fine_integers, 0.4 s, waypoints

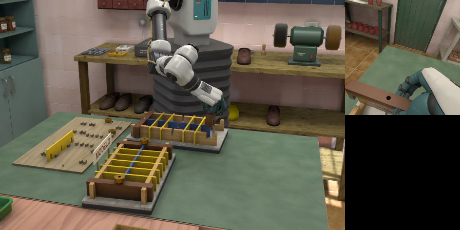R 524 -194 135, -33 30 -90, 67 74 1, 18, tips 15 29 124, 24 62 125, 6 62 125, -9 38 59, -21 39 54. Base. Camera 1788 -937 640, -86 39 -34, 42 91 0
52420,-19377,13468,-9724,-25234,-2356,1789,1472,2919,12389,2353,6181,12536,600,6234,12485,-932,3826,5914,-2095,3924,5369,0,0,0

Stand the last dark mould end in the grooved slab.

52369,-19259,13083,-9681,-25276,-2334,316,1802,5322,11538,2148,4837,12122,552,5202,12052,-948,3816,5901,-2054,3933,5364,11,-13,1
